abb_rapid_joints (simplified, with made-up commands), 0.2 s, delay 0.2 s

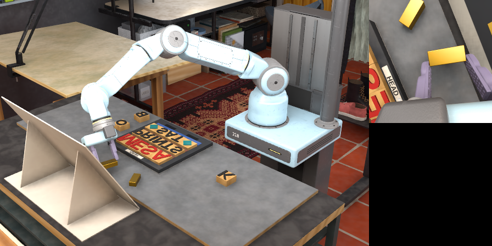R joints 33 61 32 63 -12 73 -117, 712 -98 54, 12 56 -82, 98 -22 0, 49. Torso joints 499. Base. Camera 1498 1022 855, -62 -64 -45, -71 70 -1
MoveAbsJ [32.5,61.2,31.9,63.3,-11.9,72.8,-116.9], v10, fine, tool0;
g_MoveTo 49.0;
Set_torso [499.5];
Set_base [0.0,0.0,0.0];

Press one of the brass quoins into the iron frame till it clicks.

MoveAbsJ [28.7,47.2,22.4,79.6,-11.7,60.2,-96.9], v400, fine, tool0;
g_MoveTo 39.7;
Set_base [0.0,-0.2,0.0];
